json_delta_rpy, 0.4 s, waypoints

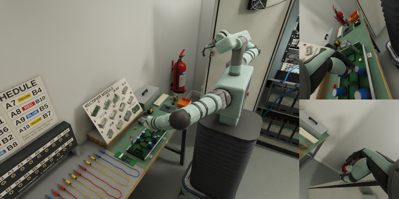R 296 -407 371, 0 0 -100, 98 -18 0, 39, tips 13 14 105, 20 64 106, 5 65 105. L 362 350 83, -2 3 -100, -49 87 3, 0, tips 13 -36 104, 20 -44 105, 6 -42 105. Base. Camera -119 1124 995, 45 -69 -57, -85 -53 -4

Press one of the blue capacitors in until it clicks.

{"right": {"position": {"x": 0.2, "y": 0.0, "z": -0.1}, "rotation": {"roll": 0.0, "pitch": 0.1, "yaw": 0.0}, "thumb": {"thumb_x": -0.1, "thumb_y": -0.2, "thumb_z": 0.0}, "middle": {"middle_x": 0.0, "middle_y": -0.5, "middle_z": 0.0}}, "left": {"position": {"x": -0.6, "y": -1.9, "z": -4.9}, "rotation": {"roll": 0.0, "pitch": 0.0, "yaw": -0.1}, "thumb": {"thumb_x": -0.1, "thumb_y": -5.1, "thumb_z": -1.4}, "index": {"index_x": -0.4, "index_y": 1.7, "index_z": -0.6}, "middle": {"middle_x": -0.5, "middle_y": 2.5, "middle_z": -1.3}}}
